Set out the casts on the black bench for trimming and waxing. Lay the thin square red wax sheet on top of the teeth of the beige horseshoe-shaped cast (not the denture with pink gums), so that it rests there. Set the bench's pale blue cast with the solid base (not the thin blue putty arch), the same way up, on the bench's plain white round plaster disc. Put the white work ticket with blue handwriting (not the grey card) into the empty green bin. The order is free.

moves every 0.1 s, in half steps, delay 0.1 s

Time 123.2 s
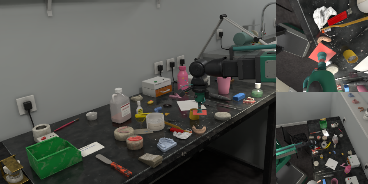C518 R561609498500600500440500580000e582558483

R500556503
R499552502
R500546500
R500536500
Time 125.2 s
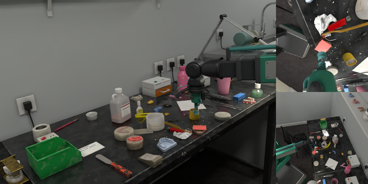C518 R555603493500600500440500580040e574553479

R426474445
R422488441
R422500441
R422510441
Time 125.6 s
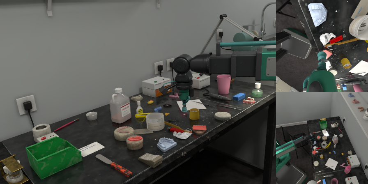C518 R541599483500600500440500580040e563550472

R431520448
R440528456
R457534470
R474534481
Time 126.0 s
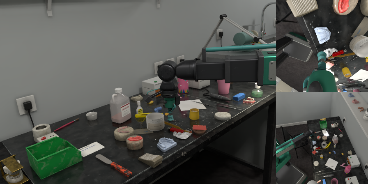C518 R526603472500600500440500580040e549553463

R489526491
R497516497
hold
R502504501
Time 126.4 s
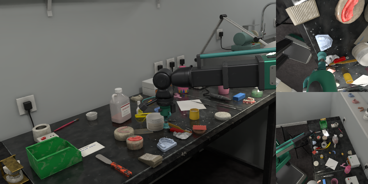C518 R522608469500600500440500580040e546558461

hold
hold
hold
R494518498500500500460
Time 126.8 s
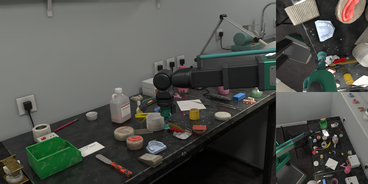C518 R522609469500600500440500580040e546559461

R488540498
R487558500
R490568500
R494560498
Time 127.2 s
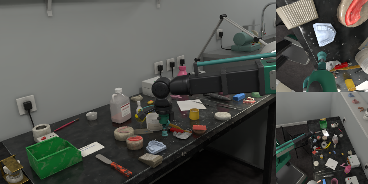C518 R520618469500600500440500580000e544565461

R498546499
R500532500
R500520500
hold
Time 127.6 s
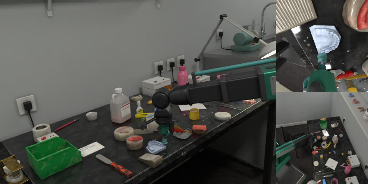C518 R520626469500600500440500580000e543574461

R499506502
hold
hold
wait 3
R498488499500500500540
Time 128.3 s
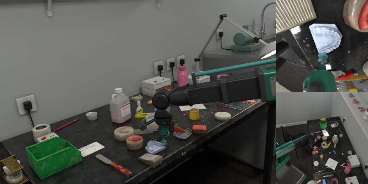C518 R520627469500600500440500580000e543574461

R497472500
R494454498
R490440497
R481436492
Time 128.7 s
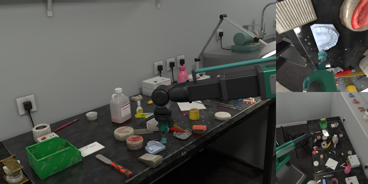C518 R519622469499600500440500580000e543570461

R470440489
R465456486
R468476489
R475490492
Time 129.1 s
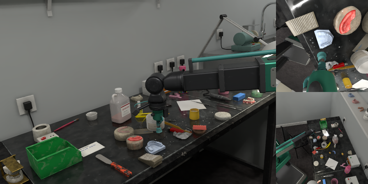C518 R514610467500600500440500580040e538560460

R487498494
R494500498
hold
hold
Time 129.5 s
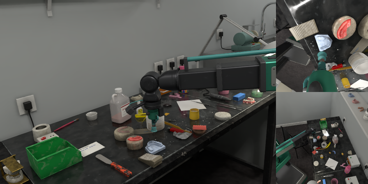C518 R510609466500600500440500580040e534559459

hold
R498520499500500500460
R498542499
R498558499
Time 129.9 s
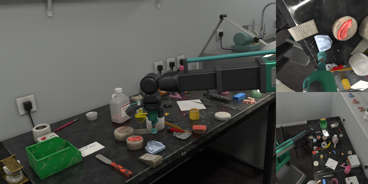C518 R510612465500600500440500580040e534560459

R500566500
R500560500
R500548500
R500530500
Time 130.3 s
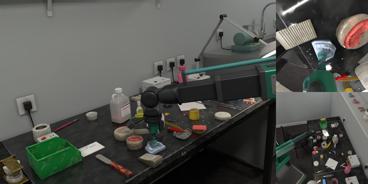C518 R510624465500600500440500580000e534571459

R501518498
hold
R500504500
hold
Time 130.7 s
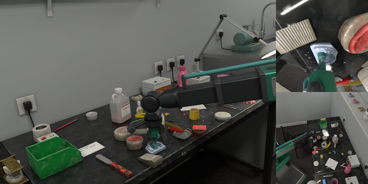C518 R510627465500600500440500580000e534575459

hold
R502484501
R503462503
R508438506
R515424510
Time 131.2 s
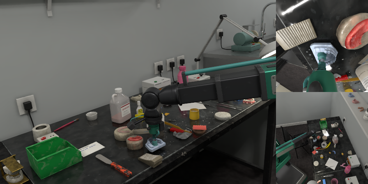C518 R510622466500600500440500580000e534572459

R530412520
R549412532
R566428546
R579446555
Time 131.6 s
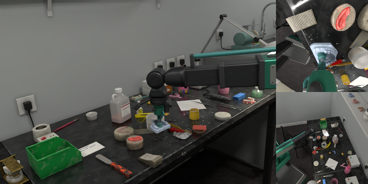C518 R518605471499600500440500580000e540557462

R588468562
R593482566
R592494565
R593498566
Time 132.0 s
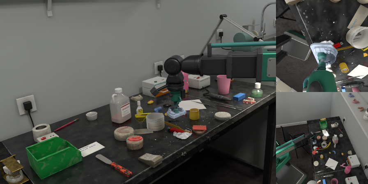C518 R536599484499600500440500580000e557550472

R596500566
R592498565
R592500565
R593500566
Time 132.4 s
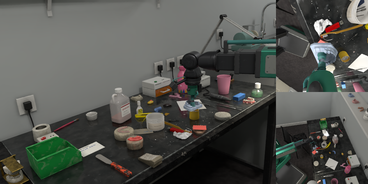C518 R556599497499600500440500580000e575550482

R594500565
R592498565
R595502567
R592504565
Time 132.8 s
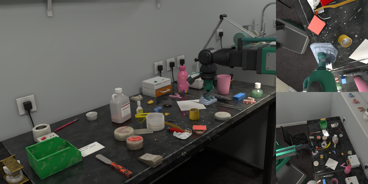C518 R576599511499600500440500580000e592550493

R588510560
R576514552
R558520540
R540524527
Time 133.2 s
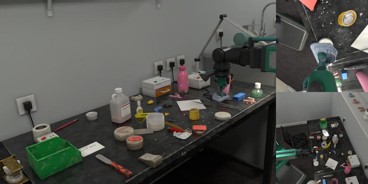C518 R593601523499600500440500580000e608552503

R521520515
R509512508
R503506503
R500504500
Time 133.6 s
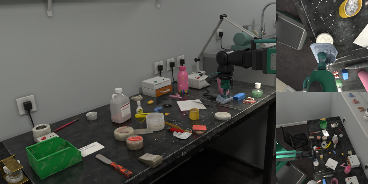C518 R597605526500600500440500580000e612555506

R500502500
hold
hold
R500520500
R502540501
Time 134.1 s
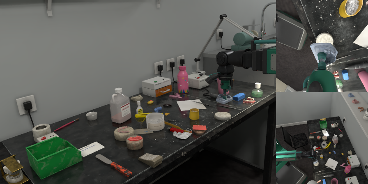C518 R597607526500600500440500580000e612557506

R502558501
R502562501
R502556501
R500544503
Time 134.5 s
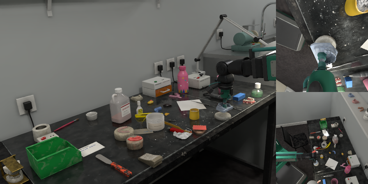C518 R598618526500600500440500580000e612564506

R500530500
R500516500
R500508500
R500502500
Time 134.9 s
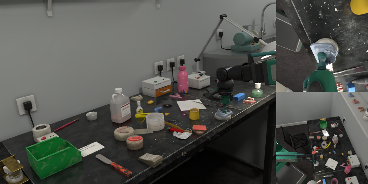C518 R598623526500600500440500580000e612570507

hold
hold
R500500500500500500530
R500498500
R500492500
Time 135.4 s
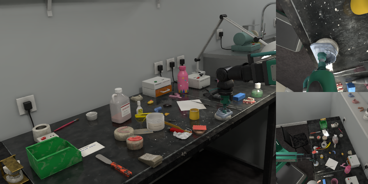C518 R598623526500600500440500580000e612570507

R500484500
R500472500
R496460499
R488444495
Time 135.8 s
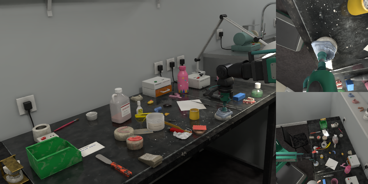C518 R597619526500600500440500580040e612567506

R474432491
R451428483
R428432477
R414450473
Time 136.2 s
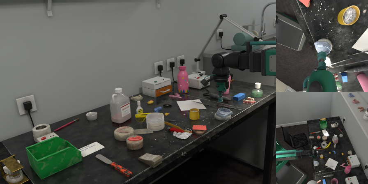C518 R590605524500600500440500580040e607557505

R403468470
R396484466
R395494468
R395498468
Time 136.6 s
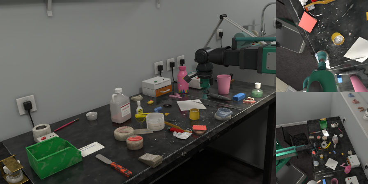C518 R569599517500600500440500580040e590550501

R393500466
R394500465
R397500467
R396500466
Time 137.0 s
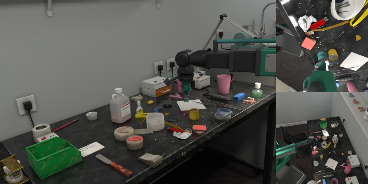C518 R547599510500600500440500580040e570550496

R396500466
R394500465500500500500
R393500466
R396500466
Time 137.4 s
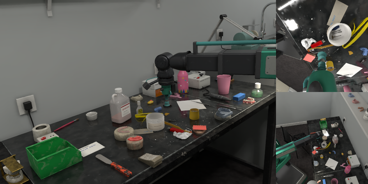C518 R525599503500600501440500580040e549550491

R395500468
R397500467
R393500466
R394500465
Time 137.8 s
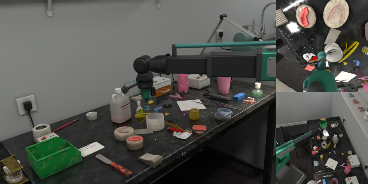C518 R503599496500600500440500580040e528550486

R393500466
R396498466
R396498466
R396500466
